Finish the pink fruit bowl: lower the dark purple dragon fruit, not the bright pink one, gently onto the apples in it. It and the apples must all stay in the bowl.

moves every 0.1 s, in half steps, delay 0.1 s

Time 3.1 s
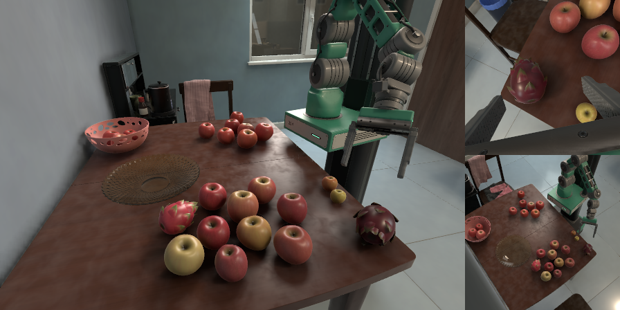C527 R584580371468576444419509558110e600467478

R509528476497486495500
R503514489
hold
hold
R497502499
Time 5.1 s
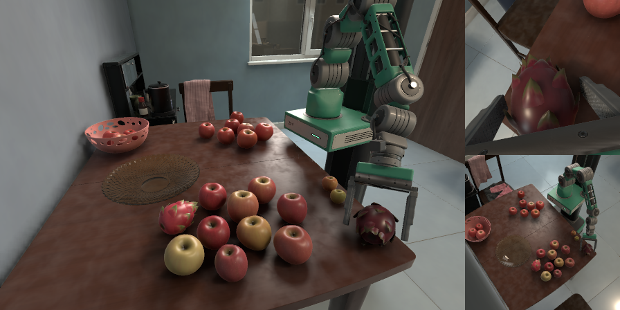C527 R579604351472576441417512555101e600483452

R500500500500500500497
hold
R500500500500500500497
hold
R500500500500500500497
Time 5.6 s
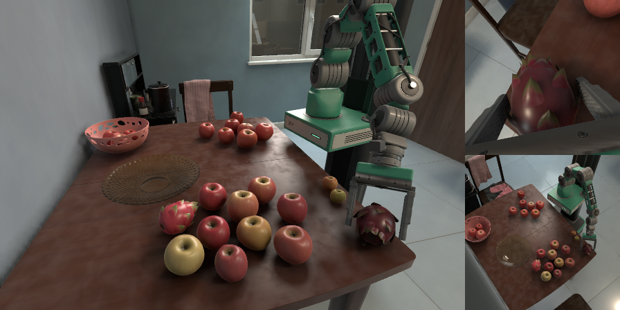C527 R579604351472576441417512555095e600483452

R500500500
R500500500500500500497
hold
R500498500500500500497
hold
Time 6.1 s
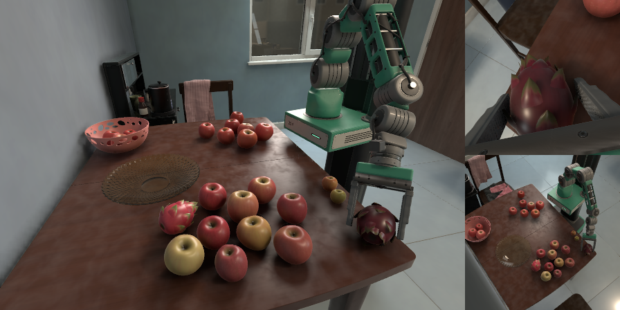C527 R579604351472576442417512555088e600483452

R500500500500500500497
hold
R500500500500500500497
hold
R500496500500500500497
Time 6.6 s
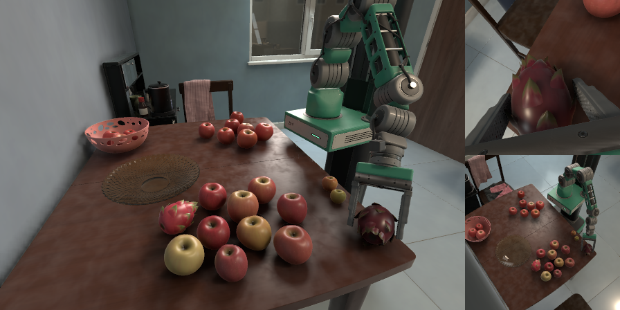C527 R579604351472576441417512555085e600483452

R500482500500500500497
R500464500500500500497
R496434500
R492412507498500501497
R486404508
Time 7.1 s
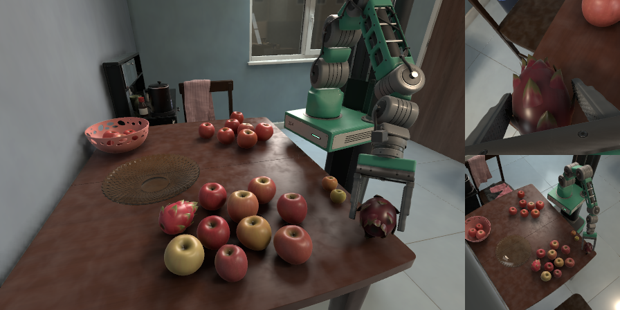C527 R579594351472576442417512555083e599478457

R482408513
R477428513500500500497
R480448514
R486474508
R495486503
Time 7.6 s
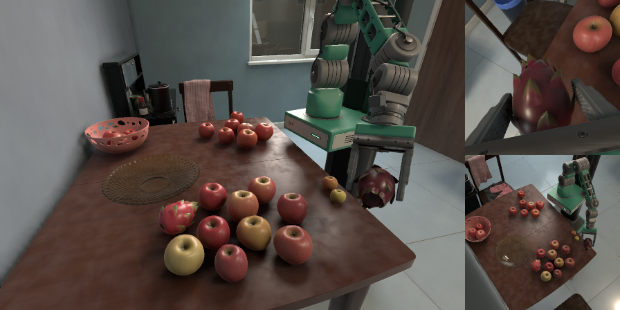C527 R574579354472576441417512555082e597471467

hold
hold
hold
R484492512499504498500
R462486526499508498500
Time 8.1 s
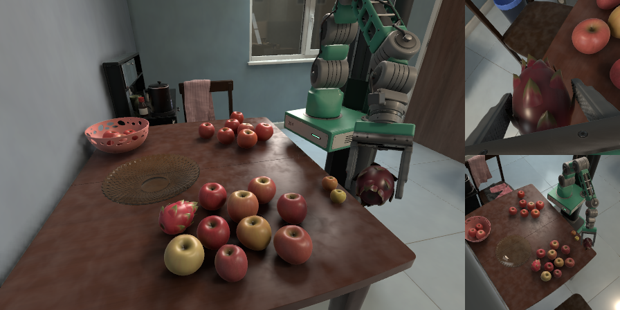C527 R573579354472576442418512556082e597471468

R434478545500512500500
R415474558500516500500
R405472564500518500500
R400470567500520500500
R398470568498520501500
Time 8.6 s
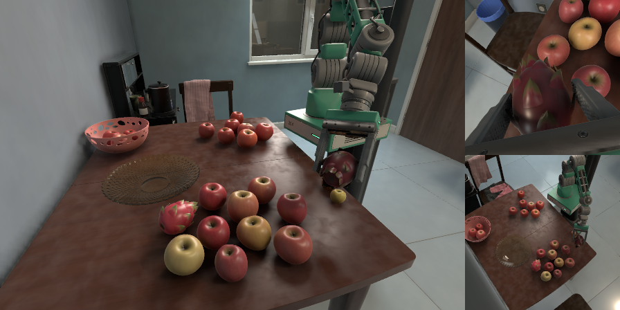C527 R553573368465576446426512566082e593467478

R399472569498520501500
R397474570498520501500
R399474569498520501500
R399474569498520501500
R397474570498520501500
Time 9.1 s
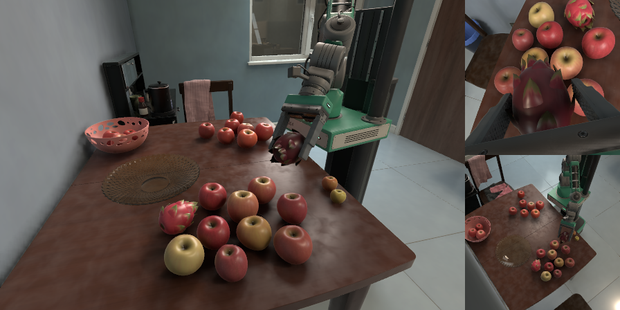C527 R530568383457575451436513576082e591465486

R398476568498520501500
R397478570498520501500
R399478569497520502500
R397476570497520502500
R397478570498518504500
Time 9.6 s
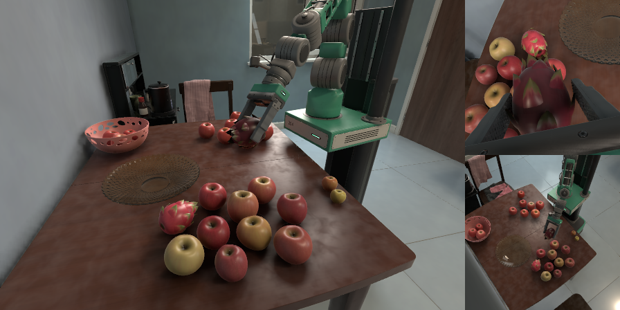C527 R504563400449574457450515585082e589464491

R398478568498518504500
R401482568497520502500
R399482569495520503500
R397484570496520505500
R397484570496518505500
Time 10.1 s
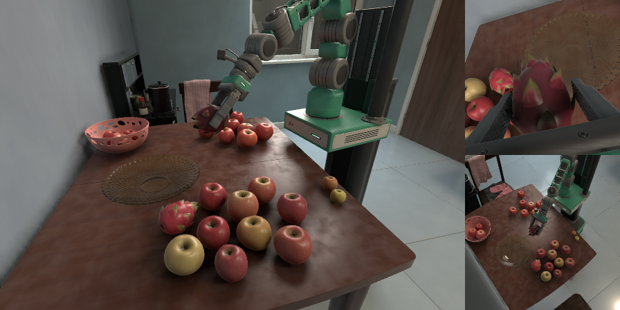C527 R479559417441572464464517592082e584465491

R399484569495518503500
R400486571495520503500
R399486569496520505500
R399486569496518505500
R397488570494518506500
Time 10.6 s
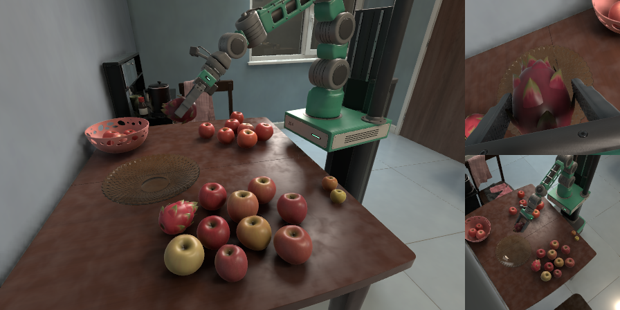C527 R450557435434569472480520596082e572468489

R397488570494518506500
R398490568494518506500
R399488569494518506500
R403492567494518506500
R408492562494518506500
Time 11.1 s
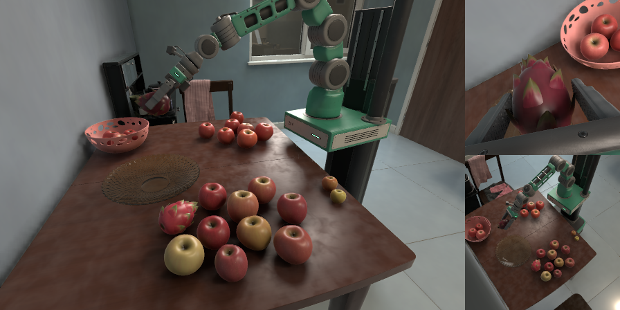C527 R425555453427565479494524597082e557474490

R428494548496514505500
R450492533496508505500
R475492517498504504500
hold
hold
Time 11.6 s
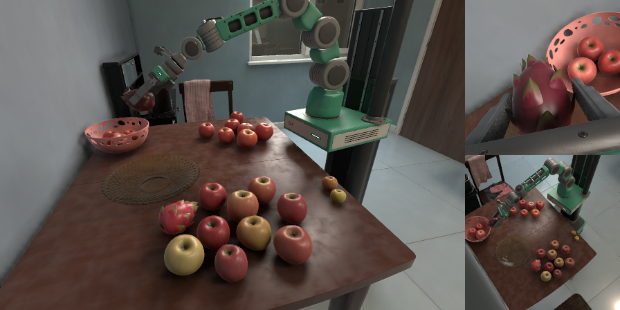C527 R413555460425563482500527596082e550478490

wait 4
R502496499
hold
hold
hold
R490498510500502500500
R474500524502504499500
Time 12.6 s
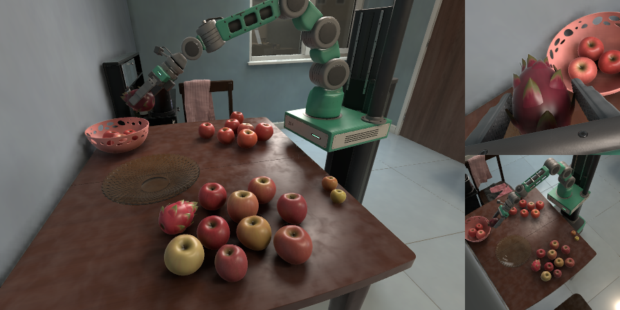C527 R413555460424563482500527596082e550478490

R452504541502506499500
R436508553501508497500
R425516562502510496500
R419524565502510496500
R421532564503510498500
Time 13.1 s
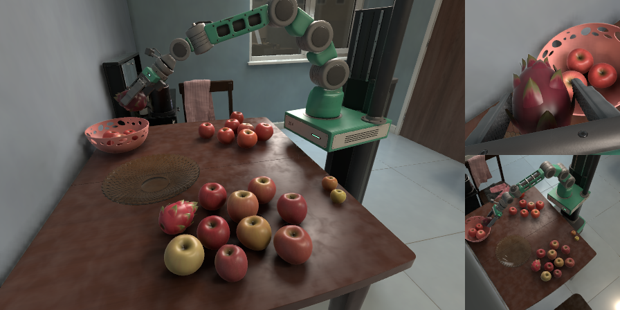C527 R401558470425565488506525597082e540486492

R424540564503510498500
R430552559503510498500
R435564556503510498500
R449574543502508499500
R461576532
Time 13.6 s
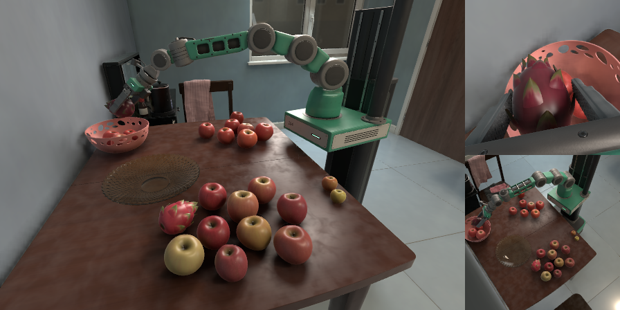C527 R381572486427569496515521596082e521514495

R474564519
R485548511
R493530504
R498522501
R500518500
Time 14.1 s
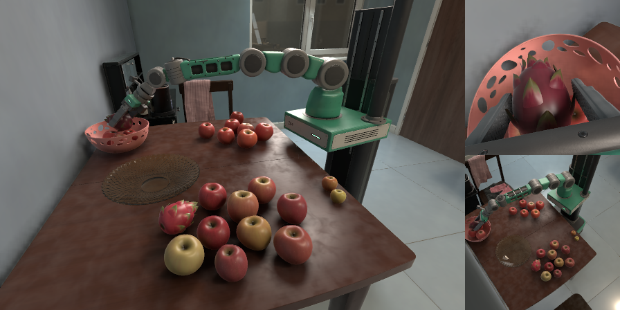C527 R376585489427568497517521596082e518527496

R502514499
R502508499
R502510499
hold
hold
R500512500499500498528
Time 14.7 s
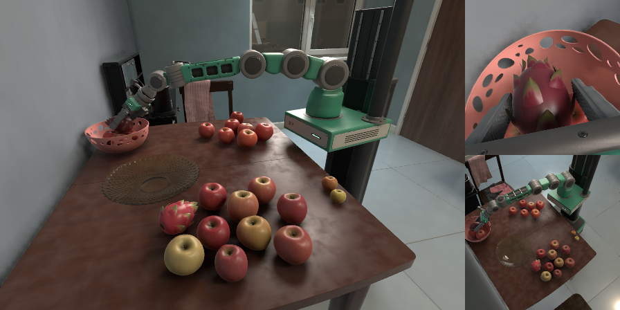C527 R376587489426568497516522596082e518528496

hold
hold
hold
hold
hold
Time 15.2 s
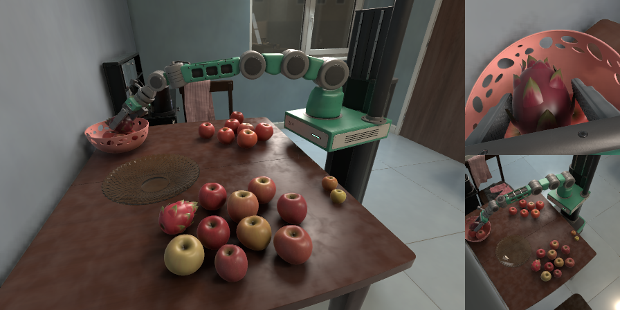C527 R376587490426568497516522596082e518529496

hold
hold
hold
hold
R506494499
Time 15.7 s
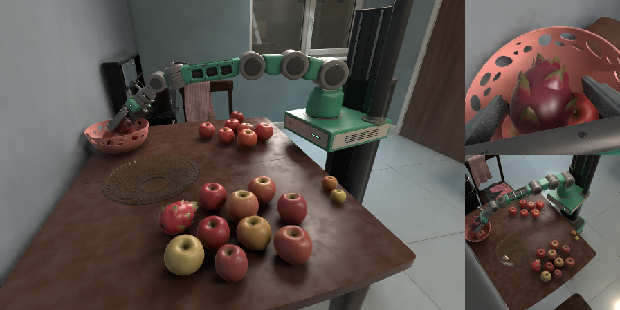C527 R376589489427568497517522596110e518529496

R516480500
R528460500502500499500
R540442502
R551428501501500495500
R561414502500500491500
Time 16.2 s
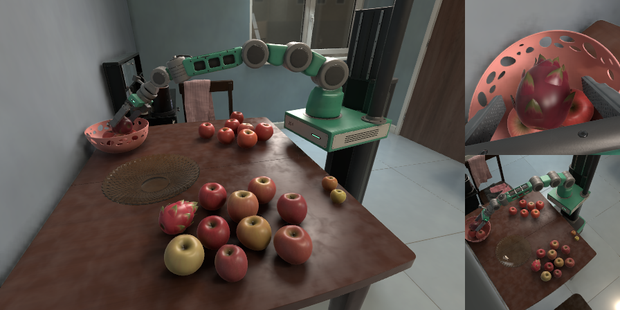C527 R382581490427568498517521596110e523510496

R563412501499500487500
R560418500499500487500
R548434500500500488500
R535450501501500490500
R522470501
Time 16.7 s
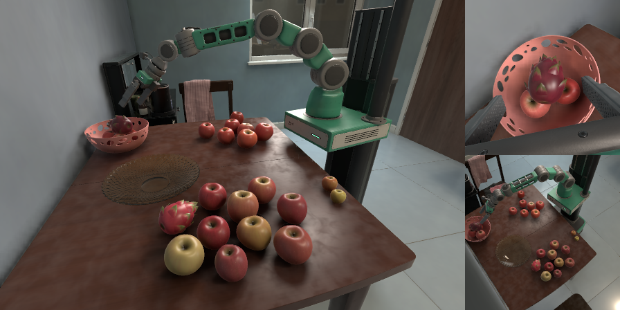C527 R395562490432573497518520596110e532495496

hold
R504498500
R500500500
hold
hold
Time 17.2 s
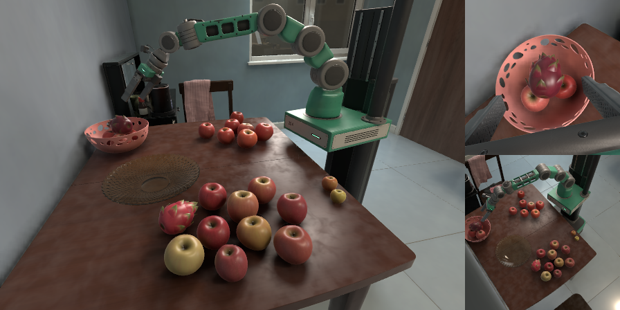C527 R398558490434575498519519596110e534492496

hold
hold
hold
hold
hold
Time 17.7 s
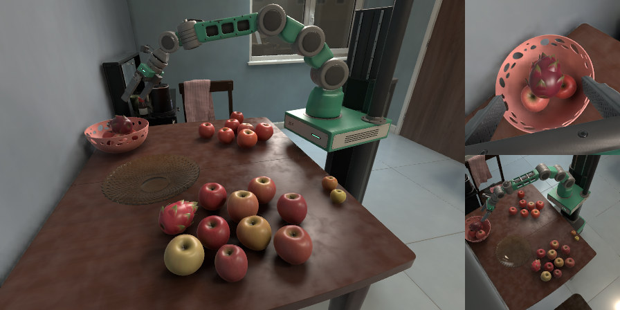C527 R397558490434575498519519596110e534492496

hold
hold
hold
hold
hold
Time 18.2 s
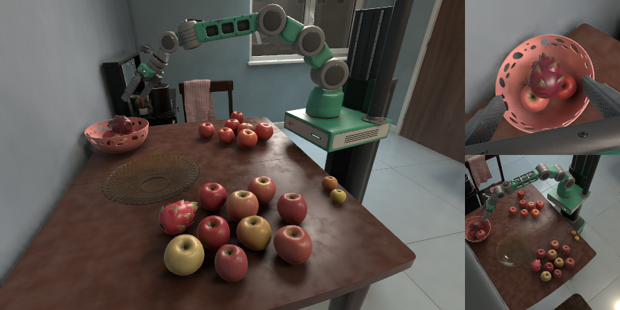C527 R397558490434575498519519596110e534492496

done
